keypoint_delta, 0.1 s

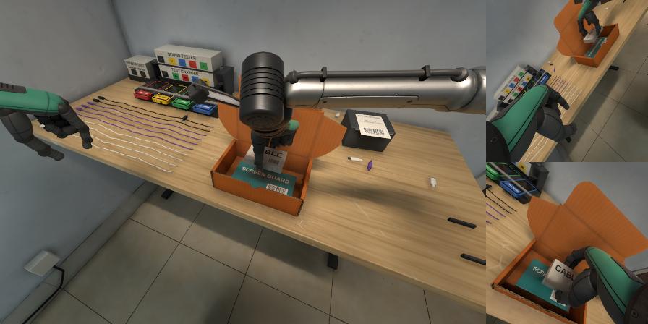R 49 289 314, 0 100 2, 39 -2 92, 50, tips 15 13 124, 24 78 125, 7 78 125, -10 43 56, -22 42 51. L -329 237 274, 1 100 0, -74 1 -67, 18, tips 15 -24 124, 15 -71 126, 6 -43 74, -10 -41 66, -22 -39 60. Base. Head 0 31. Camera 1197, 0 71 71, 100 0 0

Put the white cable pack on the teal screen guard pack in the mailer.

R501508502505501513493501486t501512499i499494500m500494499r500500500l500500500 L500500500497501498503501504t500500500i500500500m500500500r500500500l500500500
